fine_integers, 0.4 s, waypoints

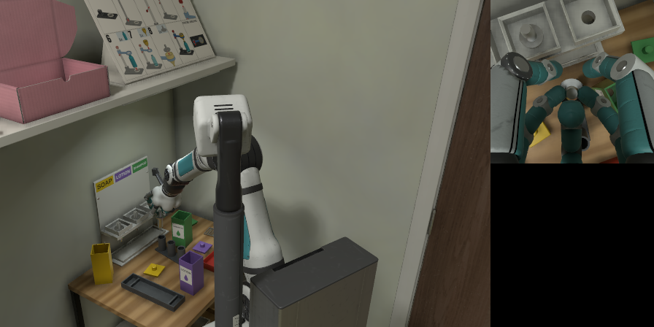R 701 -1 953, 57 5 -82, -61 -65 -46, 28, tips 0 -30 147, 30 -10 147, 8 11 146, 12 -17 93, -14 -6 146. Camera -601 530 1802, 74 -51 -43, -56 -83 2
70119,-78,95260,-24968,11358,-7593,2761,0,-3028,14684,2973,-975,14692,829,1137,14633,1191,-1737,9325,-1370,-551,14632

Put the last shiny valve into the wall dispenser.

71830,-870,98676,-25322,10156,-7321,2387,0,-3031,14687,2967,-980,14688,346,760,14325,1232,-1730,9348,-822,-235,14311
